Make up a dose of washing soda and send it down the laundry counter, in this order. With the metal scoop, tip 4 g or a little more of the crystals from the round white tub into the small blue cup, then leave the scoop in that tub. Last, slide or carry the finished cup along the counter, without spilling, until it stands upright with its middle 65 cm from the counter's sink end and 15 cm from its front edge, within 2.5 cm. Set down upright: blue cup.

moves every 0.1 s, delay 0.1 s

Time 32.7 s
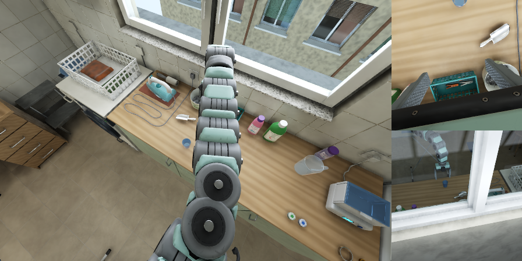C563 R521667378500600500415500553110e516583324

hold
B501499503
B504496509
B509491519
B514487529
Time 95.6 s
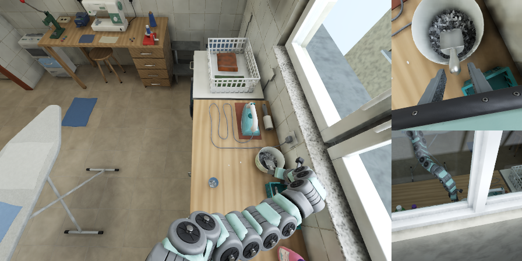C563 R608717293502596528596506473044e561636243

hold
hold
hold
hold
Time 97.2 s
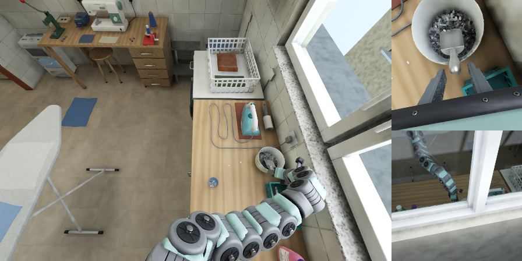C563 R608717293502596528596506473044e561636243

hold
hold
hold
hold
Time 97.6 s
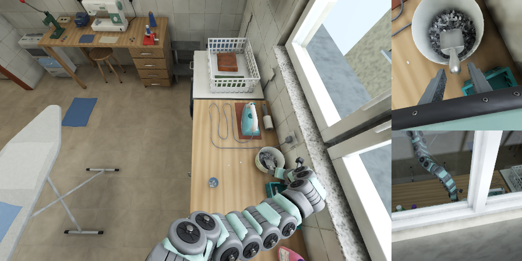C563 R608717293502596528596506473044e561636243

hold
hold
hold
hold
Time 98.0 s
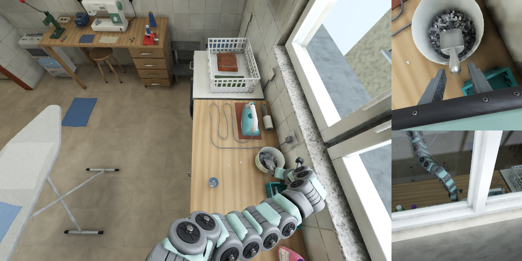C563 R608717293502596528596506473044e561636243

hold
hold
hold
hold
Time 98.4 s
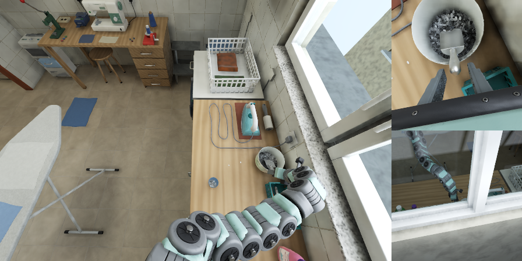C563 R608717293502596528596506473044e561636243

hold
hold
hold
hold
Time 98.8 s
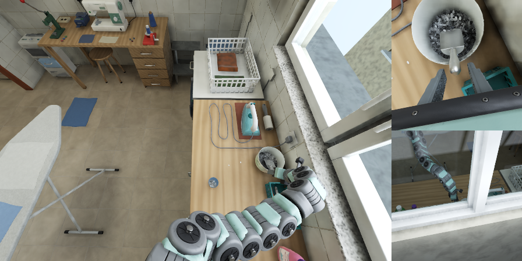C563 R608717293502596528596506473044e561636243

hold
hold
hold
hold
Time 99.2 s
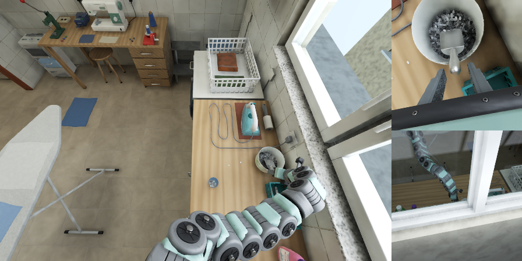C563 R608717293502596528596506473044e561636243

hold
hold
hold
hold
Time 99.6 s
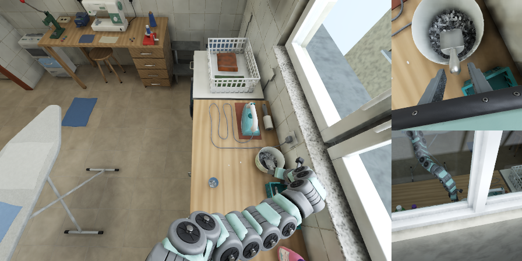C563 R608717293502596528596506473044e561636243

hold
hold
hold
hold
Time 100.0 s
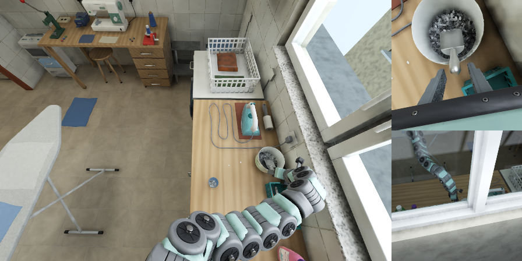C563 R608717293502596528596506473044e561636243

hold
hold
hold
hold
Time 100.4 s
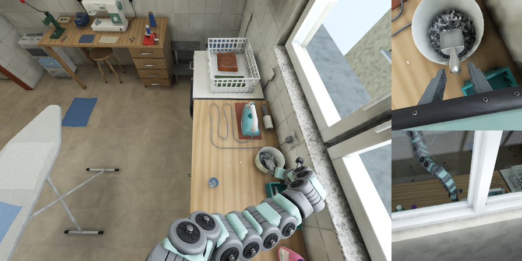C563 R608717293502596528596506473044e561636243

hold
hold
hold
hold
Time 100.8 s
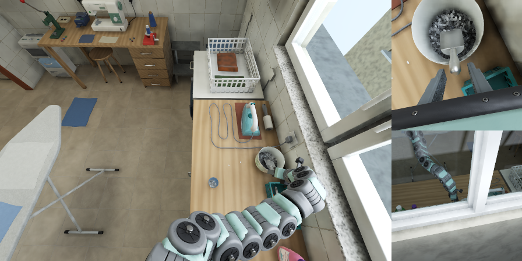C563 R608717293502596528596506473044e561636243

hold
hold
hold
R501501501499497495500
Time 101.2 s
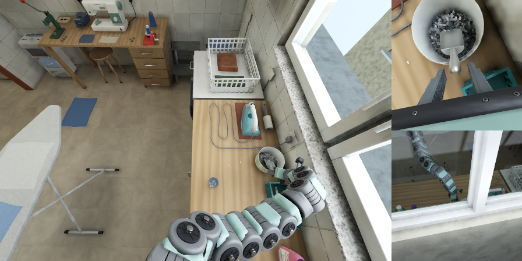C563 R608717293502596528596506473044e561636243

R501502502498493490500
R500504503497491487500
R502504504497490486500
R501504505498490486500
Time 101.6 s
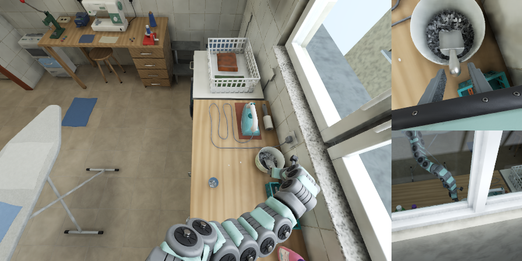C563 R609718294513596525598491483044e558639240

R501505504498491487500
R501504504499493490500
R500502505499495494500
R501501501500498497500
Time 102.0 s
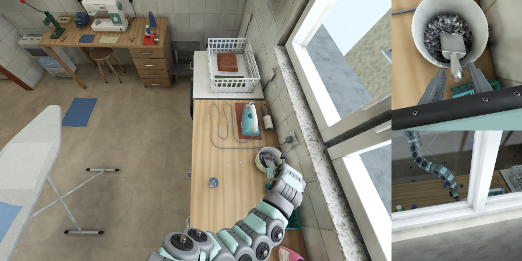C563 R609719296526593525597475495044e554642237

Re499506497
hold
hold
hold
